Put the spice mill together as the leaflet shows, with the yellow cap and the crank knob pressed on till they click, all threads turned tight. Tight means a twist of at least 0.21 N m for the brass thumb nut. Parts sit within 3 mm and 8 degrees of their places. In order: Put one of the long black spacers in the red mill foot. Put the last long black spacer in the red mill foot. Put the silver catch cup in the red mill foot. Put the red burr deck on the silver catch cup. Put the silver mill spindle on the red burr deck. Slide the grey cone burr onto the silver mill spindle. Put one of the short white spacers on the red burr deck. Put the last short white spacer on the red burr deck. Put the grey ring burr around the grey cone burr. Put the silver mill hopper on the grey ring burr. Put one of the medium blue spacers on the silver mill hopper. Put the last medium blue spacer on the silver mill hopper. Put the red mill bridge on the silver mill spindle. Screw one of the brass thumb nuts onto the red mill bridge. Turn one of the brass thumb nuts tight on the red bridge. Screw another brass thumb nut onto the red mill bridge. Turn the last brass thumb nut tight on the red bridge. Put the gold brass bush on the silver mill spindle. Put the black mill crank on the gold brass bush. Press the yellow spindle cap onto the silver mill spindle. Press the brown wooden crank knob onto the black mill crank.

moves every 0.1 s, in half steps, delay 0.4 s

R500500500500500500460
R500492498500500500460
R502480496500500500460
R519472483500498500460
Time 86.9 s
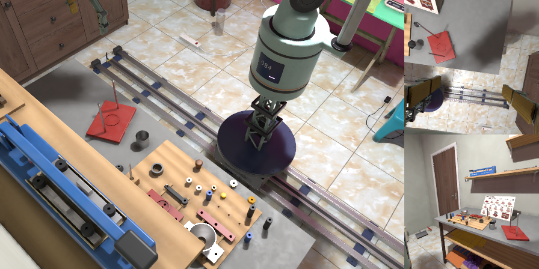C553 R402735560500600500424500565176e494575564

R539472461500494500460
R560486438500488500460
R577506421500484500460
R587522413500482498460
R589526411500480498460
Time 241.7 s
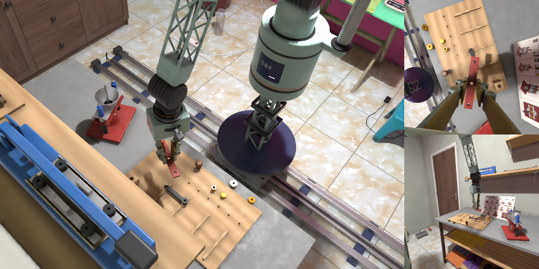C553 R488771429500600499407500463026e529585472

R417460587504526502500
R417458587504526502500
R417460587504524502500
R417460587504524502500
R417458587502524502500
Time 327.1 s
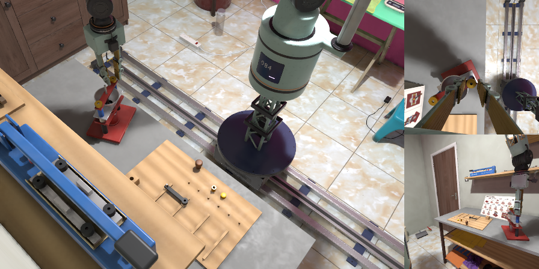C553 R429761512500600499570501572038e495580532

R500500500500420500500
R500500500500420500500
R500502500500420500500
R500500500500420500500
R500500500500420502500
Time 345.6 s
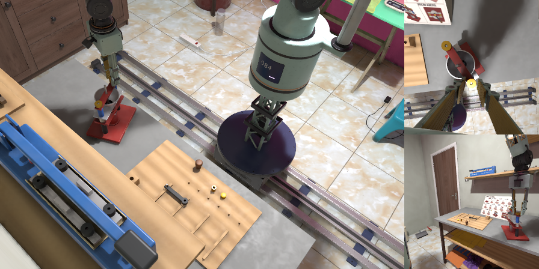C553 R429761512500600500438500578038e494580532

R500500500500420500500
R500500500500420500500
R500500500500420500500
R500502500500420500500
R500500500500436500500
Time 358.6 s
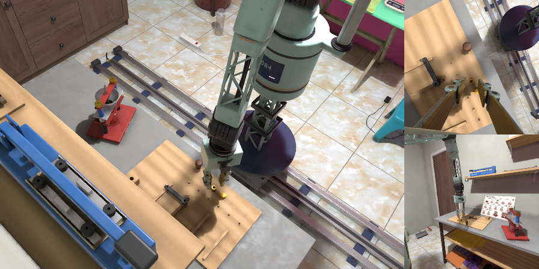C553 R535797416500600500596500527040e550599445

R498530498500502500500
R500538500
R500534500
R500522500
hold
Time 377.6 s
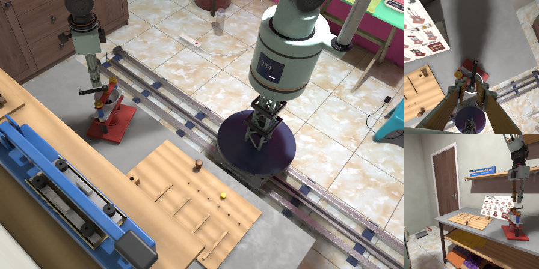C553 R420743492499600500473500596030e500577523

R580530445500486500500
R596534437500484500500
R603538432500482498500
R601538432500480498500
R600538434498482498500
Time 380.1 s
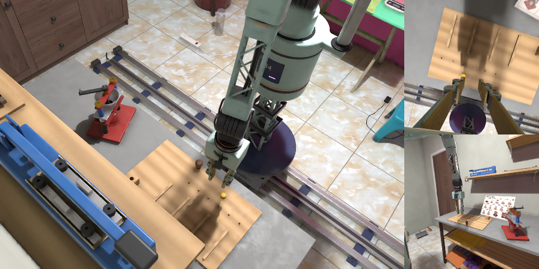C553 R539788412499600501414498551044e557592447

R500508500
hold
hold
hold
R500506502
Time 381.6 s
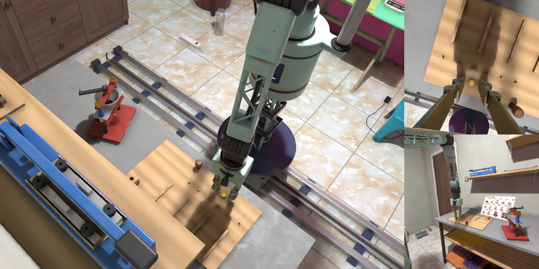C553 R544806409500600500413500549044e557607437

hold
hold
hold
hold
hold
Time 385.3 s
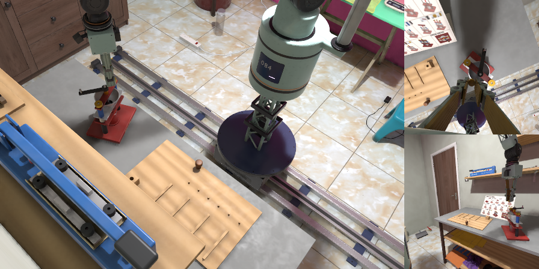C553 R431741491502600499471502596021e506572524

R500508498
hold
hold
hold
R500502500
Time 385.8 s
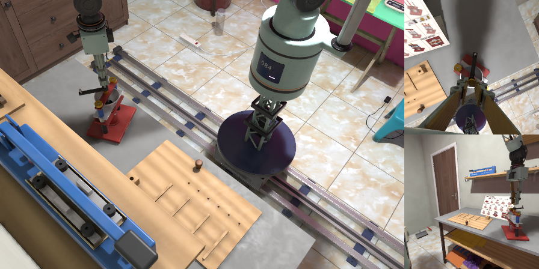C553 R425747495500600499474500596021e501576525

R500506500
R500510500
R500512500
R500512500
R500512500
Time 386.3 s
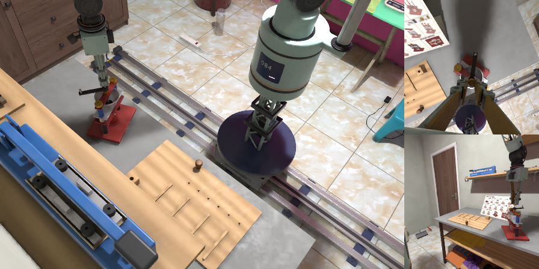C553 R425747495500600500474500596021e501576525

R500510500
R500510500
R500510500
R500512500
hold
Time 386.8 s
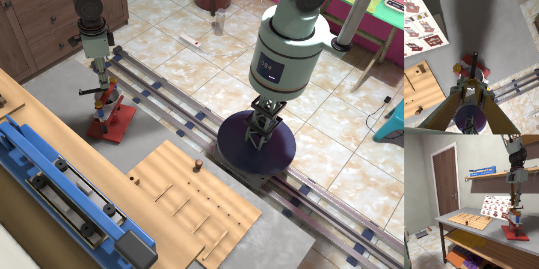C553 R425751495500600500474500596021e499578524

R500508500
hold
hold
R500504500
R500500500500500500517
R500498500
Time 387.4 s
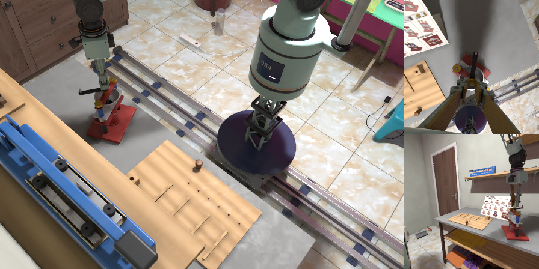C553 R425752495500600500474500596021e498579524

hold
hold
hold
hold
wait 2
R502486500
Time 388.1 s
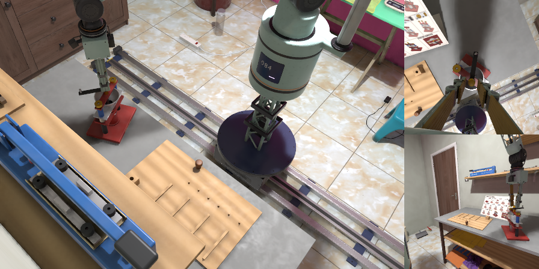C553 R425752495500600500474500596038e498579524

R504472498
R516454491500498500500
R527452483500498500514
R533470481500496500500
R535494481500494498500
R541514473502494498500
R553520466502492498500
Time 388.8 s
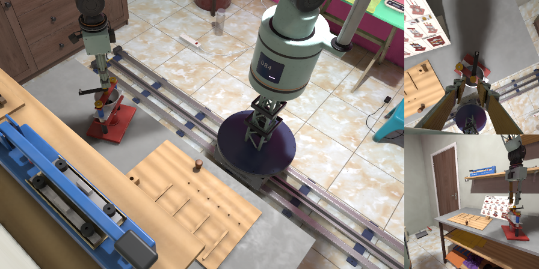C553 R428745494499600499473501596038e502575524

R574528457500488500500
R590540447500486500500
R602546442500484498500
R604550440500484498500
R602550440498484498500
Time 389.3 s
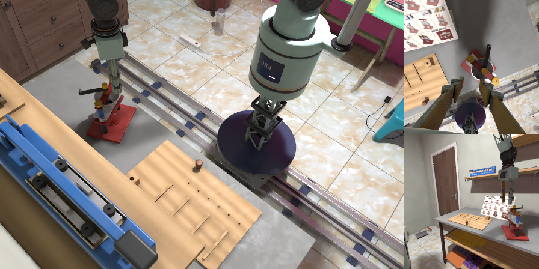C553 R440745487499600500467500594052e508571520

R604550440498482498500
R604548440498482498500
R604550440498484496500
R602550440498484496500
R602552440498484496500
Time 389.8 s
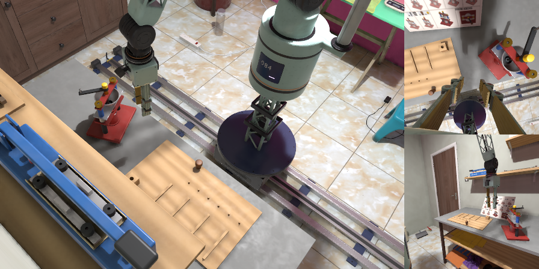C553 R467758471498600500453499588052e516571505

R604550440498482498500
R604550442498482498500
R602552442498484498500
R594554443498486496500
R572556459498490496500
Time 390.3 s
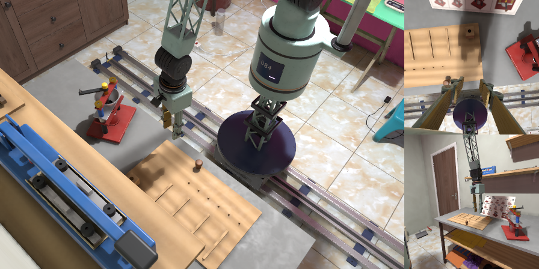C553 R495772455499600501440499580052e525576486

R545556474498494498500
R520544489496496498500
R508530496
R500516500
hold
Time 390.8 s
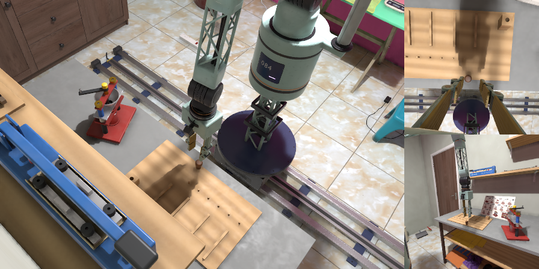C553 R518786442499600501430498572052e536586465

R500502500
hold
hold
hold
R500510500
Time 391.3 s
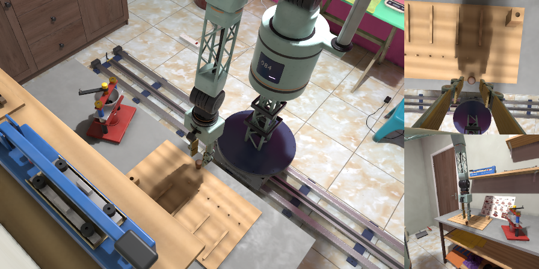C553 R520792441499600500430500571052e535592461

R500522498
R500538498
R500544500
R500538500500500500500
R500528500
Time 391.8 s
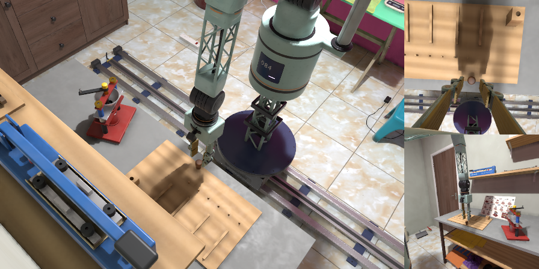C553 R520794441500600499430500571052e534593460

hold
R500504500
hold
R500500500500500500467
hold
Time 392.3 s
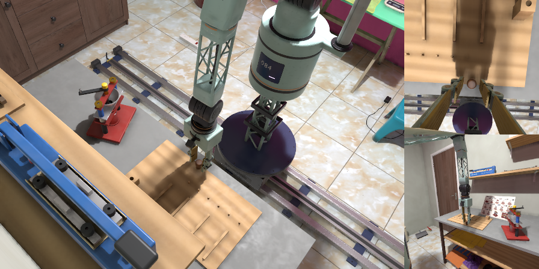C553 R520803441500600500430500571052e531601456

hold
hold
hold
hold
hold
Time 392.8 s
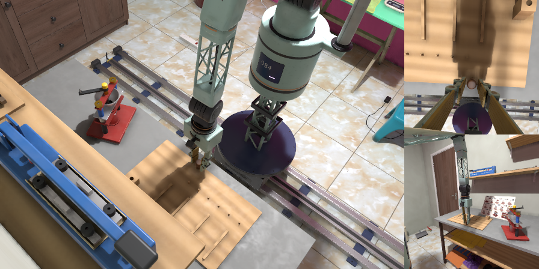C553 R520803441500600500430500571029e531602456

hold
R500488500
R496472502
R484448507500502500500
R463432515500504498500
R435430526502508498500
R411436535502512498500
R396446540502512496500
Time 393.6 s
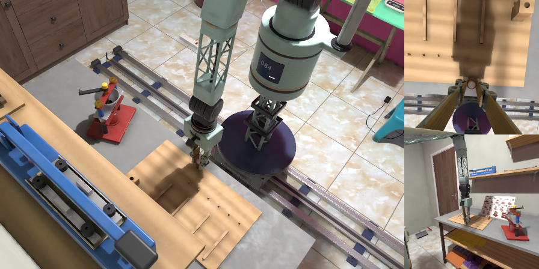C553 R520800441500600500430500571028e532599457

R392450544504512498500
R390450542504514500500
R390450544504514500500
R390450544502514500500
R392452544502514502500
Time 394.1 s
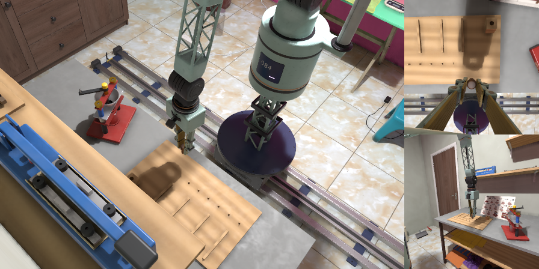C553 R502783448502600500435501576028e525586474

R392450542504514502500
R392450542504514502500
R392452542504514500500
R392452542504512500500
R392452542502512500500
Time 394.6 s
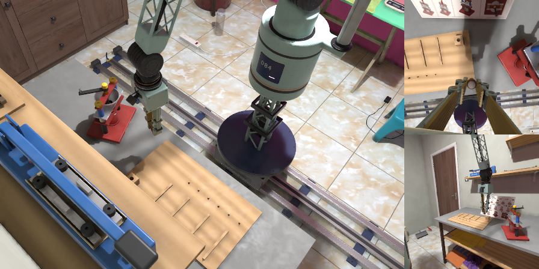C553 R473769459504600500445502584028e514581493

R392452542502514502500
R390454544502514502500
R390456542502514500500
R390456542502514500500
R392456542502514500500
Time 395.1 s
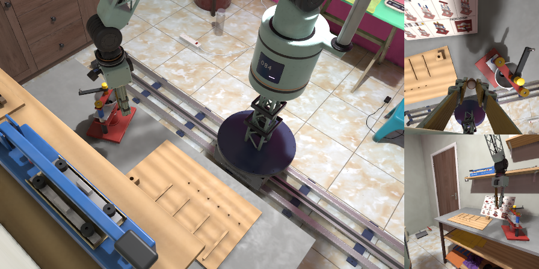C553 R441754472506600501457501590028e503581509

R396464540502514502500
R405476537502512502500
R427502527502508502500
R453528516
R478536505
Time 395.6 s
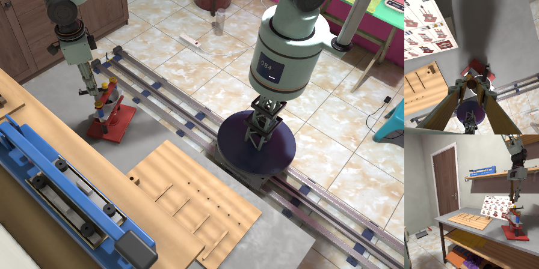C553 R415743482509600501468501595028e494587517

R492526500
R500514500
R500508500
hold
R500502498
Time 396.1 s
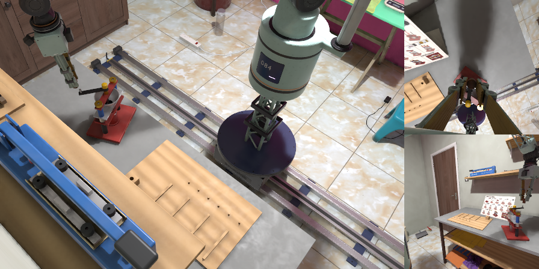C553 R398744488510600502474501597028e485597521

hold
hold
hold
hold
R504500502
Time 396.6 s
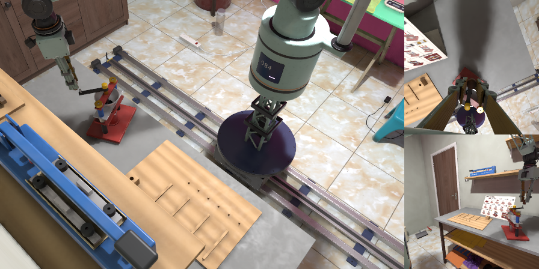C553 R398745488508600502474500597028e485597521

R510502502
R512502502
R512504502
R512504502
R508504502
R506506500
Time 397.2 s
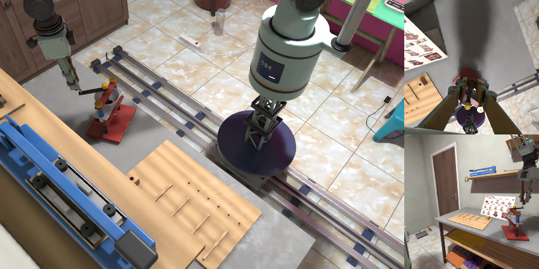C553 R400746488508600502474500597028e485597521

R502510500
R502512500
R500512500
R502512500
R500508500
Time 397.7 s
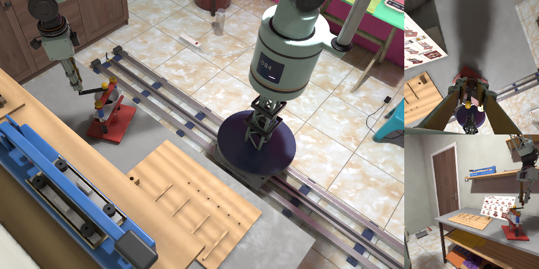C553 R402747489508600502474500597028e486596521

hold
R500500500
hold
hold
R502506500
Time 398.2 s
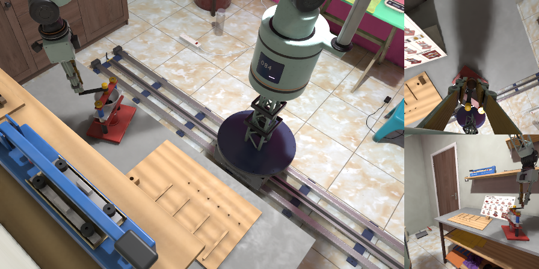C553 R402750489508600502474500597028e485597521

R502512500
R500518500
R500516500
R500518500
R502520500
R502522500
R502522500
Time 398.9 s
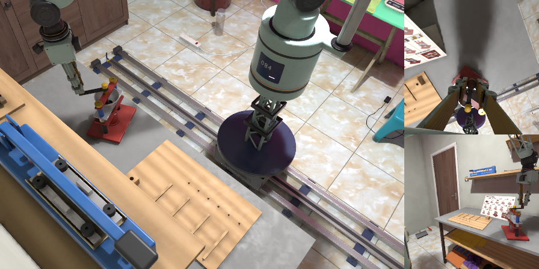C553 R402752489508600502474500597028e484598520

hold
hold
R504506502
R504500502
R504492502
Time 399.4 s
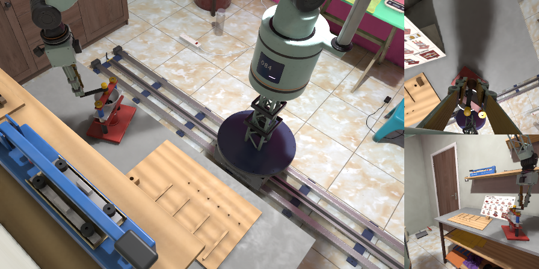C553 R402755489508600502474500597028e483600520

R502486500
R502484500
R500486500
hold
R498496500
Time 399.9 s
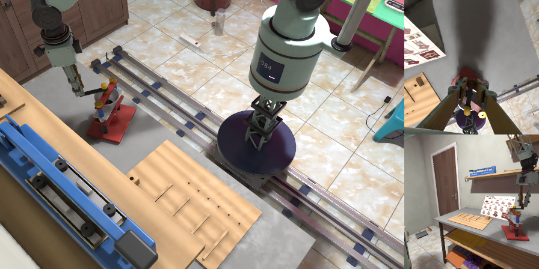C553 R402755489508600502474500597028e484599520

hold
hold
R500500500500500500522
hold
hold
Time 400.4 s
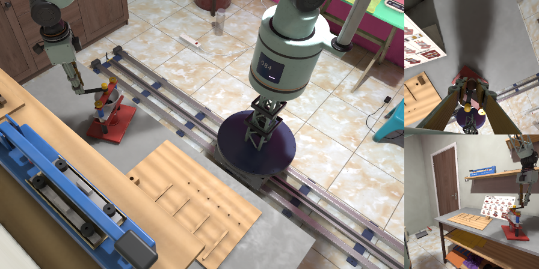C553 R402752489508600502474500597028e485598520

hold
R500500500
hold
R500494500
R500484500500500502500
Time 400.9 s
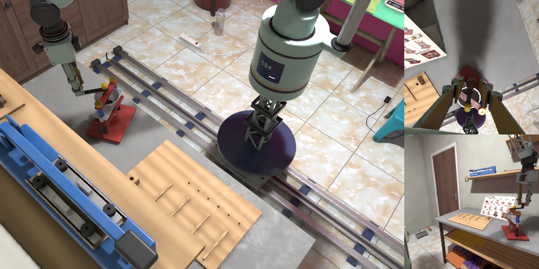C553 R402752489508600502474500597050e484598520

R500468500500500504500
R502450500498500504500
R504436506498500506500
R511428514498500506500
R521432523500500506500
R527440531500500504500
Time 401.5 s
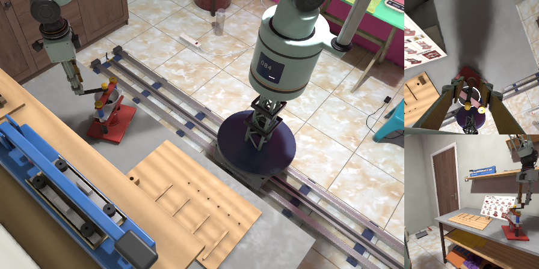C553 R402748489507600502474500597050e486595521

R525454529500500504500
R517470523
R510484512
R504496504500502498500
R500498500
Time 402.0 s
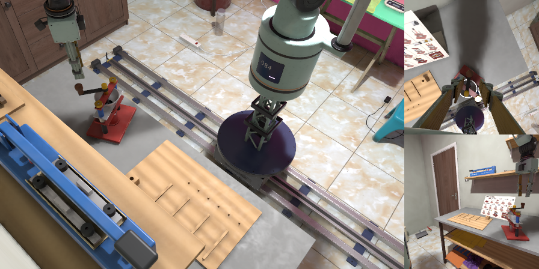C553 R406731493501600500474500597050e497580526

hold
hold
hold
hold
hold
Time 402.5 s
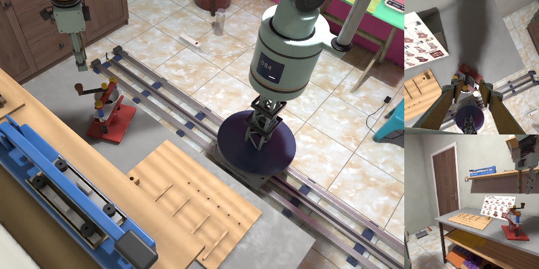C553 R409727497499600499475500597050e501575529

hold
hold
hold
hold
hold
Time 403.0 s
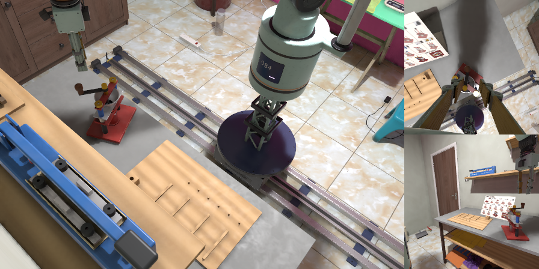C553 R409727497500600500475500597050e500575529

hold
hold
hold
hold
hold
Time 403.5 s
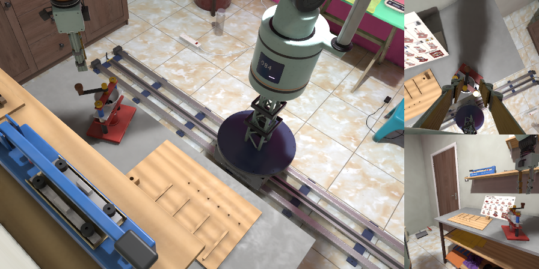C553 R409727497500600500475500597050e500575529

done
